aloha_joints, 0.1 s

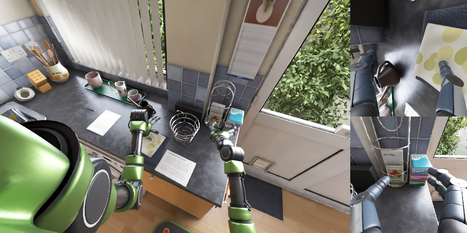R joints -22 6 98 29 -38 67, 682 4 193, 95 -3 -33, 2 -99 13, 80, tips 0 -49 145, 12 48 146, -12 48 147. L joints 24 8 99 1 -106 -24, 565 398 80, 66 0 -75, -75 0 -66, 126, tips 0 75 145, 12 -74 147, -12 -74 147. Torso joints 771. Camera 105 34 857, 59 27 -76, 42 -91 0
[0.427, 0.137, 1.736, 0.010, -1.850, -0.422, 1.00, 0.000, 0.075, 0.145, 0.012, -0.074, 0.147, -0.012, -0.074, 0.147, -0.389, 0.113, 1.709, 0.505, -0.668, 1.166, 0.64, 0.000, -0.049, 0.145, 0.012, 0.048, 0.146, -0.012, 0.048, 0.147, 0.771]

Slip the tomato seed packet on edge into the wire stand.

done
